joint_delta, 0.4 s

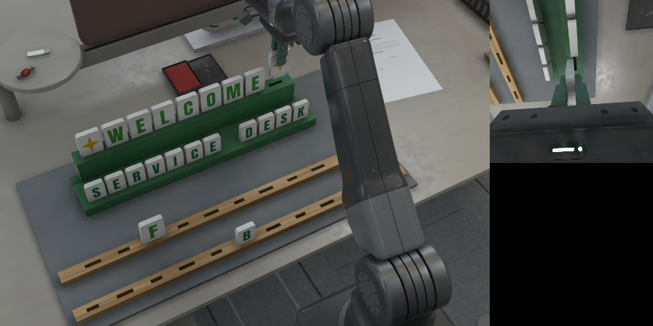R joints 5 55 53 0 73 -96, 700 -126 186, -1 0 -100, 100 2 -1, 11. Torso joints 438. Base. Camera -278 451 1223, 56 -28 -78, -45 -89 0

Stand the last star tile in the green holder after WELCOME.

R497522495500479502489 B500500500
